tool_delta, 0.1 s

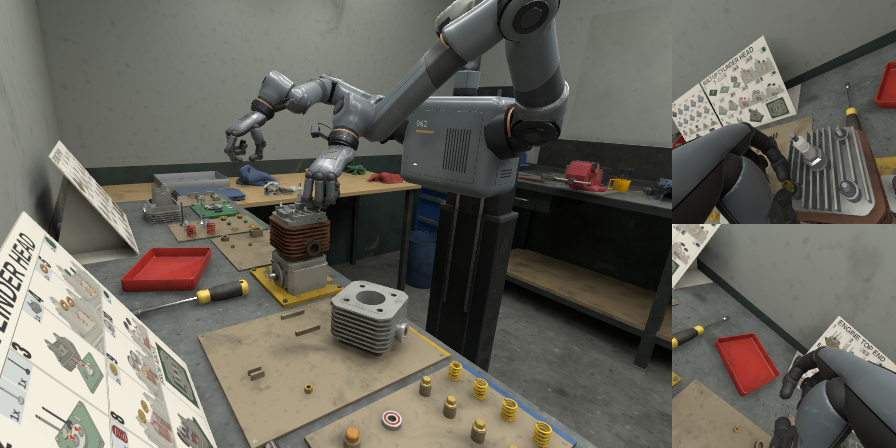R -237 143 986, 0 100 0, -83 0 -56, 9, tips 17 28 107, 26 64 109, 6 43 74, -13 40 67. L -24 201 745, 0 100 1, 43 -1 90, 0, tips 17 -33 107, 25 -55 108, 6 -44 70, -13 -40 62. Base. Camera 379, 1 29 96, 100 -4 0

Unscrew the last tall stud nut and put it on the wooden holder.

R499500500500500500500t500499500i500500500m500500500r500500499 L501502500501500456499t501496499i500504499m500500497r500500499 B500500500
